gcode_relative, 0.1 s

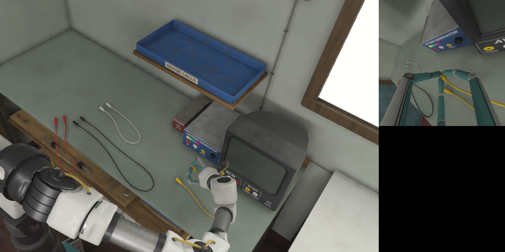R 578 -293 86, 43 67 -61, -32 -52 -79, 8, tips 0 -9 198, 10 3 199, -11 4 198. Base. Camera -183 -690 1283, 58 34 -74, 57 -81 8

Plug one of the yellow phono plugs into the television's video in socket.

G91 G1 X1.7 Y-5.6 Z0.8 A0.2 B-0.1 C-4.0 S0.0
M100 (middle) 0.5 1.1 -0.3
